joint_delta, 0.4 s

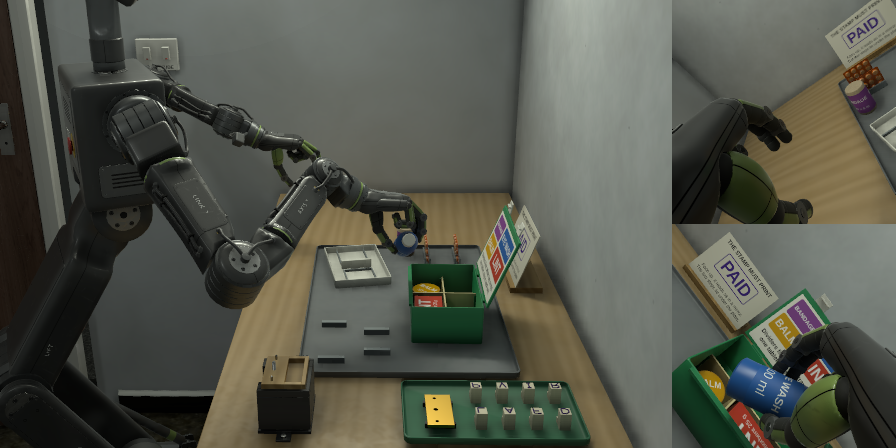R joints 20 50 -25 122 11 -71 42, 515 -306 171, 34 -19 -92, 94 -3 35, 37, tips 15 20 124, 24 72 125, 7 71 125, -10 43 56, -22 42 51. L joints 70 66 -93 128 9 -45 78, 480 177 176, 39 -14 -91, -86 30 -42, 58, tips 15 -10 124, 24 -83 125, 6 -83 125, -10 -40 66, -21 -39 60. Torso joints 447. Base. Camera -183 -1641 778, 36 86 -35, 92 -39 -2

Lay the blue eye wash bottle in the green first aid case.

R445510605346623720551486t501514497i499492498m500495499r500500500l500500500 L500499500499500500499500t500501500i500500500m500500500r500500500l500500499
